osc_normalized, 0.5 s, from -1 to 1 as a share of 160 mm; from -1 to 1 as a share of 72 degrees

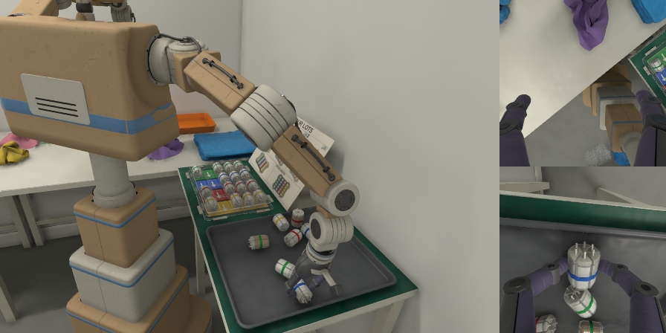R -88 -639 34, 15 14 -98, -67 74 0, 33, tips 0 -25 146, 0 25 146. L 413 229 373, 0 0 -100, 0 -100 0, 126, tips 0 75 146, 0 -74 147. Base. Camera -632 -662 634, 85 28 -45, 34 -94 5

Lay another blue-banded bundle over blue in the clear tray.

[0.126, 0.156, 0.300, -0.002, 0.009, -0.006, 0.71, 0.000, 0.010, -0.001, 0.000, 0.000, 0.000, 0.000, 0.000, 0.000, 0.000, 0.000, 0.000, -1.00, 0.000, 0.000, 0.000, 0.000, 0.000, 0.000, 0.000, 0.000, 0.000]
